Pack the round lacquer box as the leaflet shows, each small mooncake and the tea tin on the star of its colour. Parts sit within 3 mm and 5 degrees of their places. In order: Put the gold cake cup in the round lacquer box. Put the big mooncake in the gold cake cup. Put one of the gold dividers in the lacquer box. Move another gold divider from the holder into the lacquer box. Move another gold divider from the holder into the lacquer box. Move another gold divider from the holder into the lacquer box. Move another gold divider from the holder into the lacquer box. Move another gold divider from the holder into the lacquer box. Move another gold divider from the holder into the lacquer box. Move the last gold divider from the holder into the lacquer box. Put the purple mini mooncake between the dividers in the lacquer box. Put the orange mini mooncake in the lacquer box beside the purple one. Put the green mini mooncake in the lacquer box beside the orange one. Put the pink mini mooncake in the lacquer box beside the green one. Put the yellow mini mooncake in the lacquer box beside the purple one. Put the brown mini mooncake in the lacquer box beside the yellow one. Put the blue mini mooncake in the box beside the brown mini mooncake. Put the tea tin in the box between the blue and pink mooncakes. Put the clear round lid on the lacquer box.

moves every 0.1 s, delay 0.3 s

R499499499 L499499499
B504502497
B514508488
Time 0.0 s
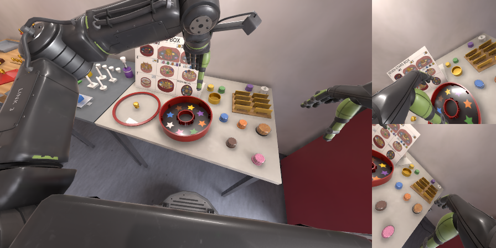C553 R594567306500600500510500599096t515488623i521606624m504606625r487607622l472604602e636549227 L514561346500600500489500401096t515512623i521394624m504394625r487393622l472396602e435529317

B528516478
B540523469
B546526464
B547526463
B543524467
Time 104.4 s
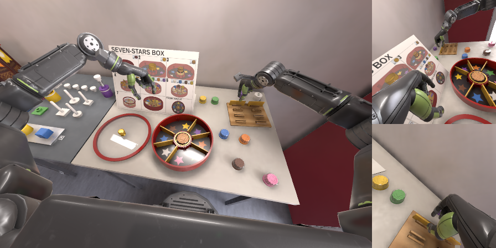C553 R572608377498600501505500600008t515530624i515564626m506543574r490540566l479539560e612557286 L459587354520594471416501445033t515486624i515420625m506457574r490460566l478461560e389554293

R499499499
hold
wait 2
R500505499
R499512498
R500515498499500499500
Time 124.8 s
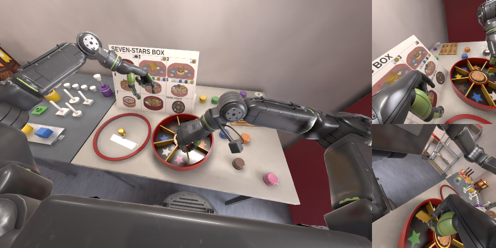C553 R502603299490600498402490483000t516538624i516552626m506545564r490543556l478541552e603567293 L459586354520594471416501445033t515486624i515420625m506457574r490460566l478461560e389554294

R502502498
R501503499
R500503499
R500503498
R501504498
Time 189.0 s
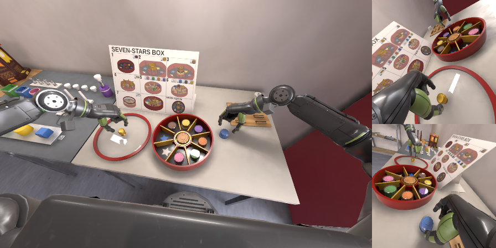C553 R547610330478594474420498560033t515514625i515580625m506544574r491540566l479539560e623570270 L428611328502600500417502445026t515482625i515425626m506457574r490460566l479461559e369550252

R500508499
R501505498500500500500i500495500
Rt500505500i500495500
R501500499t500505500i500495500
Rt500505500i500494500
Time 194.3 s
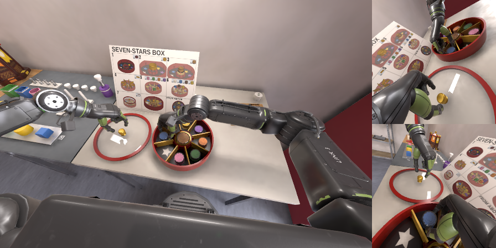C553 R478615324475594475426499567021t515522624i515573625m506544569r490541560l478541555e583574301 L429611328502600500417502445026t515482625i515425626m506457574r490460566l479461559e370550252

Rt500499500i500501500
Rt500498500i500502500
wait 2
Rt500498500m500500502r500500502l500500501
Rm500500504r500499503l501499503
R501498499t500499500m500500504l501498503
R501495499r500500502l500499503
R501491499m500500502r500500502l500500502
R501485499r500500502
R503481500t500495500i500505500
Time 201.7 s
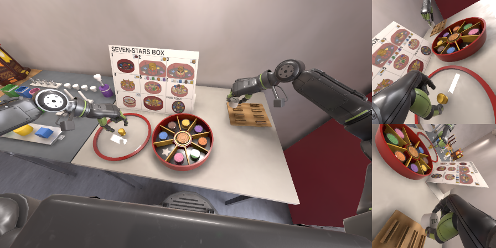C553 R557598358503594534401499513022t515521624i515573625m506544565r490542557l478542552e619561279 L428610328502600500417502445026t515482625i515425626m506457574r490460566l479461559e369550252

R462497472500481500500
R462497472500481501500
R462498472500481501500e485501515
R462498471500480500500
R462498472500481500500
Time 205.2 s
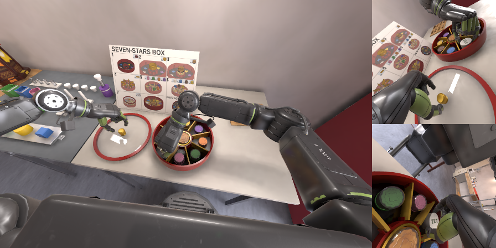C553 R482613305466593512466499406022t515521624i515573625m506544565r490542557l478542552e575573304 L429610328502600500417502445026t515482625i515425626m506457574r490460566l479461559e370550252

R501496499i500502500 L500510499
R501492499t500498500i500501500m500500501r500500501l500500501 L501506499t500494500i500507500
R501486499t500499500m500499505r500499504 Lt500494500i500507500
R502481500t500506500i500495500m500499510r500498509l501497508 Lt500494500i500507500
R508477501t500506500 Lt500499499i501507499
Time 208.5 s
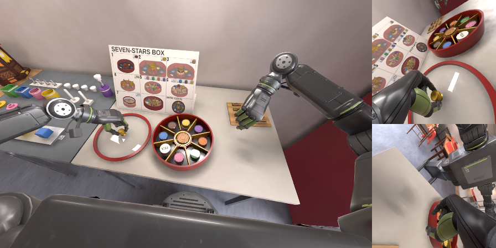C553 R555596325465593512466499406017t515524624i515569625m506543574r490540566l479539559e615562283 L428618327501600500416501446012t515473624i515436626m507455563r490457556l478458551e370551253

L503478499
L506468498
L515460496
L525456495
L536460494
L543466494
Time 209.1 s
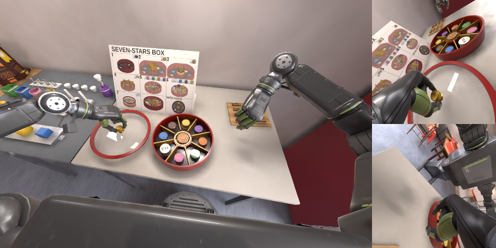C553 R555596325465593512466499406017t515524624i515569625m506543574r490540566l479539559e615562283 L429610327501600500416501446012t515473624i515436626m507455563r490457556l478458551e370550251

Re500501500 L548474493e508494532
L550480492
L552485492
L554491491
L555496492
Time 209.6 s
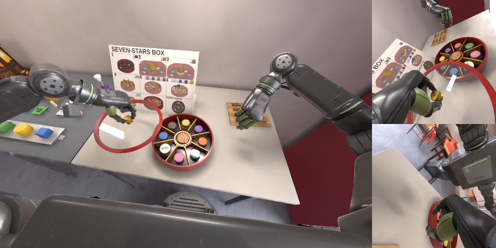C553 R555596325465593512466499406017t515524624i515569625m506543574r490540566l479539559e615562283 L449591324500600500416500446012t515473624i515436626m507455563r490457556l478458551e372549262

L554500492e529492547
L553507491e535493546
L551512491
L543519493
L533524495500499499500
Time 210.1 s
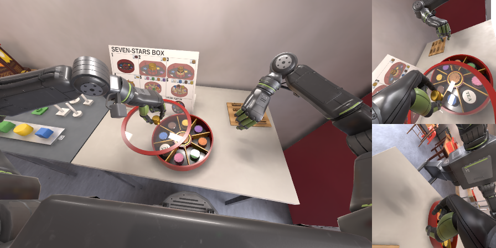C553 R555596325465593512466499406017t515524624i515569625m506543574r490540566l479539559e615562283 L478588321500600500416500446012t515473624i515436626m507455563r490457556l478458551e383545287

L519524496
L508519497
L501510499
L499502499
hold
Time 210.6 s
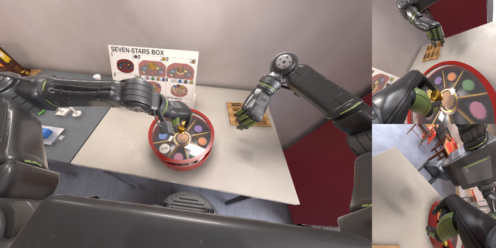C553 R555596325464593512466499406017t515524624i515569625m506543574r490540566l479539559e615562283 L498599317500600499416500446012t515473624i515436626m507455563r490457556l478458551e400548304

hold
hold
hold
hold
L499499500
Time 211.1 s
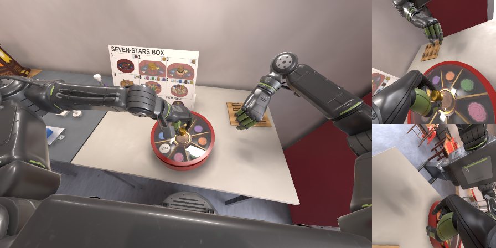C553 R555596325464593512466499406017t515524624i515569625m506543574r490540566l479539559e615562283 L499602317500600500416500446012t515473624i515436626m507455563r490457556l478458551e400550305

hold
L499499499
hold
hold
hold
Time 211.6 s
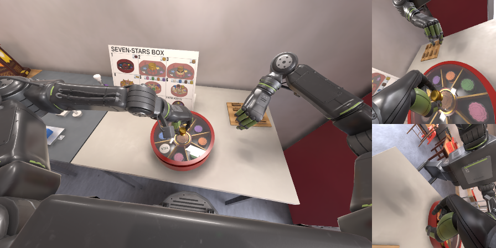C553 R555596325464593512466499406017t515524624i515569625m506543574r490540566l479539559e615562283 L498602318500600500416500446012t515473624i515436626m507455563r490457556l478458551e400550304

L499499499500500499500
L499500499
L499502499
L499504499
L500504499
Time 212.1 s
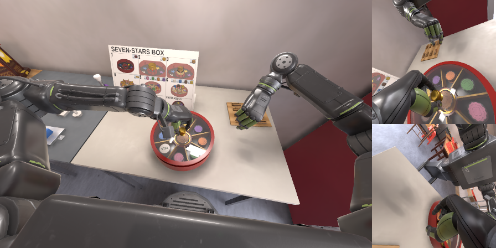C553 R555596325464593512466499406017t515524624i515569625m506543574r490540566l479539559e615562283 L498602317501600500416501446012t515473624i515436626m507455563r490457556l478458551e400551304

L500504499
L500504499
L500504499
L500503499
L500502499
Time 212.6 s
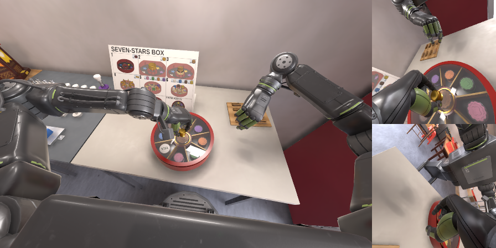C553 R555596325464593512466499406017t515524624i515569625m506543574r490540566l479539559e615562283 L498604317501600500416501446012t515473624i515436626m507455563r490457556l478458551e400552304

hold
L499499499
hold
hold
L500499499
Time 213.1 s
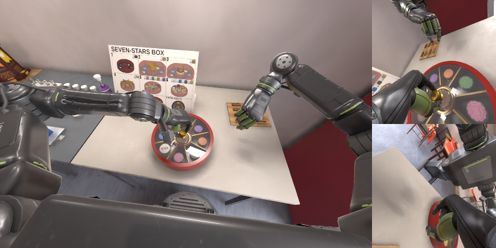C553 R555596325464593512466499406017t515524624i515569625m506543574r490540566l479539559e615562283 L498607317501600500416501446012t515473624i515436626m507455563r490457556l478458551e400554304

hold
L500500499
hold
L500498499
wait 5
Lt501485496i503516495
L500499499500499500500t500494498i501507498
Lt500501500i500499500
Lt500502500i499497500
Lt500504500i499495500
L499498499t500506500i500492500m500500503r500502504l500501503
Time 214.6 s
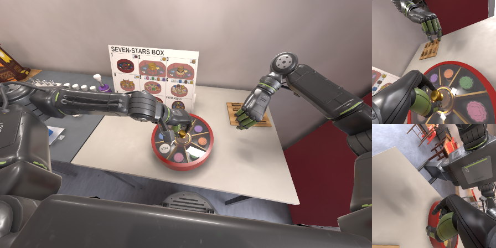C553 R555596325464593512466499406017t515524624i515569625m506543574r490540566l479539559e615562283 L498607318501600500417501445013t515474624i515436626m507455563r490457556l478458551e400554304

L499492499t500504500i500494500m500502507
L499484499t500503500i500496500m499501509r500502507l501502506
L496475499t500511500i500488500r500500504l501501503
L489470500m500499504r500500504l500500503
L475469501l500500502
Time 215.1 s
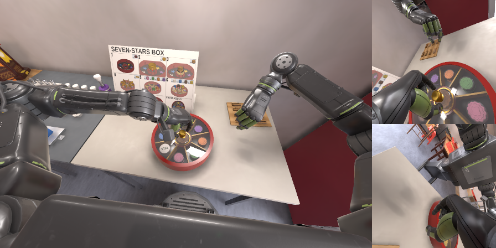C553 R555596325464593512466499406017t515524624i515569625m506543574r490540566l479539559e615562283 L498604317501600499417501445023t515480624i515427626m507457568r490459559l478459553e400553304

L461470502m500500502r500500502
L451477504r500500502
L448485504l501500501
L450492504r500501501
L456497504
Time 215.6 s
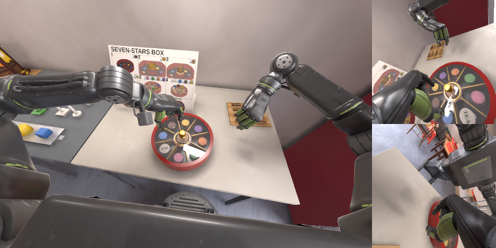C553 R555596325464593512466499406017t515524624i515569625m506543574r490540566l479539559e615562283 L485589319502600500417501445039t515490624i515416626m506456574r490459565l478460558e390546295

L467501503l500501501
L479503502
L490503500
hold
hold
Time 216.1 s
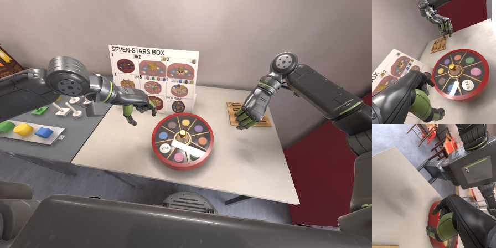C553 R555596325464593512466499406017t515524624i515569625m506543574r490540566l479539559e615562283 L463587321502600500417502445040t515491624i515416626m506457574r490460566l479461559e375548273

hold
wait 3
L501498499
hold
hold
hold
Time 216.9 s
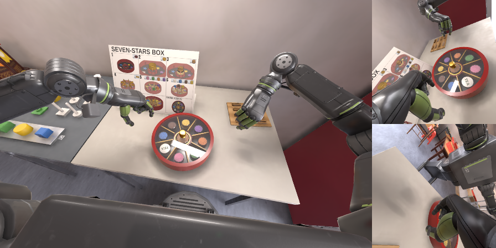C553 R555596325464593512466499406017t515524624i515569625m506543574r490540566l479539559e615562283 L461588321502600500417501445040t515491624i515416626m506457574r490460566l478461560e374548271

hold
hold
hold
hold
hold
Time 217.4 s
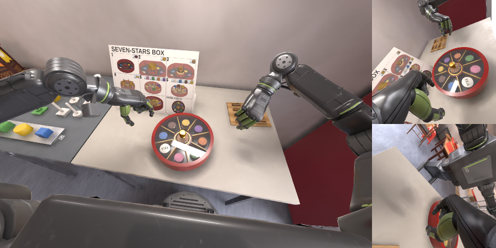C553 R555596325464593512466499406017t515524624i515569625m506543574r490540566l479539559e615562283 L461587321502600500417501445040t515491624i515416626m506457574r490460566l478461560e374548271

hold
hold
hold
hold
hold
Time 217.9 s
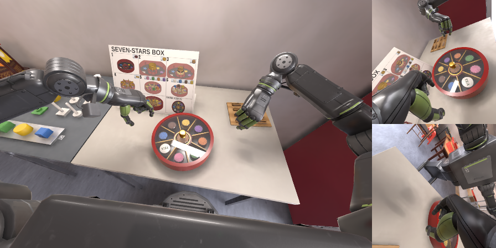C553 R555596325464593512466499406017t515524624i515569625m506543574r490540566l479539559e615562283 L461587321502600500417501445040t515491624i515416626m506457574r490460566l478461560e374548271

done
